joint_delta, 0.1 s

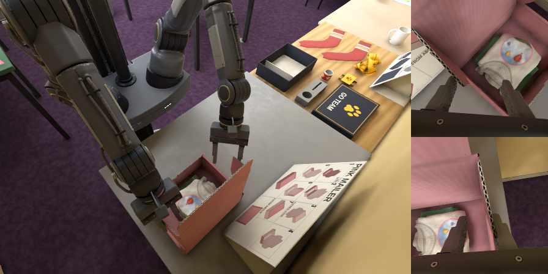R joints -29 39 -38 99 5 23 -2, 575 -222 213, 42 -3 -91, -7 -100 0, 36. L joints -25 40 -12 97 10 24 -49, 552 21 220, 34 -35 -87, -79 -61 -6, 64. Torso joints 593. Base. Camera 729 -251 832, -39 39 -83, 68 73 2

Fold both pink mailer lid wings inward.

R494501495502501498507494 L569498566486487529400499 B500500500
